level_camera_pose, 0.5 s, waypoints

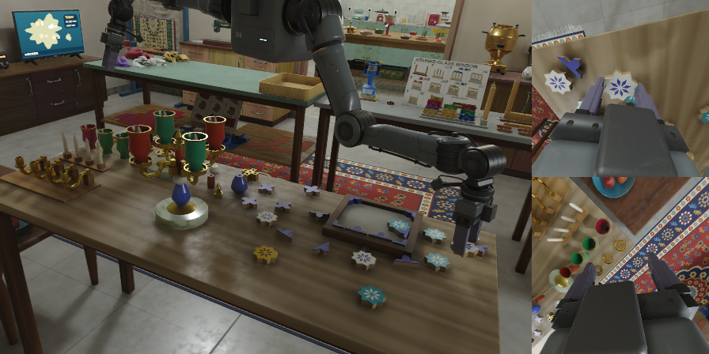R -580 310 1593, -26 95 -17, -47 3 88, 94. L 510 535 833, 5 100 -4, -74 1 -67, 57. Base. Camera 605, 2 42 91, 100 -6 0
R355577648474595483453503588094 L627634458505600496426501433057 B500500500

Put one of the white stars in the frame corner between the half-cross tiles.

R355577649 L599634475506600495425501433052
